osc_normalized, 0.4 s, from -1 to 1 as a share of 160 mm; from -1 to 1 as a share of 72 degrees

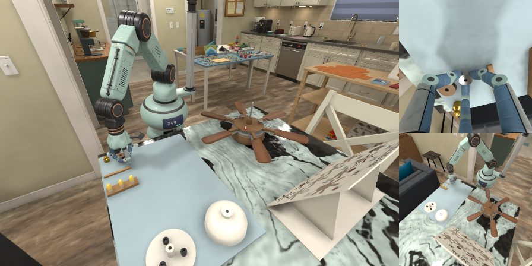R 355 -355 22, 0 0 -100, 64 -77 0, 20, tips 0 -18 146, 16 10 146, -16 9 146. Base. Camera 1032 -368 574, -71 42 -57, 51 86 0

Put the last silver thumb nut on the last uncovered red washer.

[0.000, 0.004, 0.060, 0.000, 0.000, 0.003, 0.92, 0.000, 0.000, 0.000, 0.000, 0.000, 0.000, 0.000, 0.000, 0.000, 0.000, 0.000, 0.000]
